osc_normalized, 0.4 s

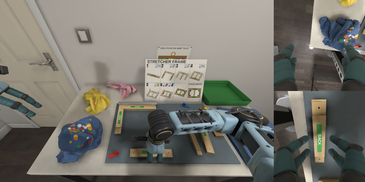R 285 -102 861, 0 0 -100, 99 -15 0, 46, tips 18 -31 131, 19 31 131, -19 30 131, -19 -31 131. L 399 372 1082, 0 0 -100, 0 -100 0, 112, tips 19 66 131, 19 -66 131, -19 -66 131, -19 66 131. Base. Camera 136 -11 1356, 74 -11 -66, -14 -99 0

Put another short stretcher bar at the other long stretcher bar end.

[0.006, 0.005, -0.125, 0.000, 0.000, 0.000, 0.17, 0.000, 0.000, 0.000, 0.000, 0.000, 0.000, 0.000, 0.000, 0.000, 0.000, 0.000, 0.000, 0.000, 0.000, 0.000, 0.000, 0.000, 0.000, -1.00, 0.000, 0.000, 0.000, 0.000, 0.000, 0.000, 0.000, 0.000, 0.000, 0.000, 0.000, 0.000, 0.000, 0.000, 0.000]
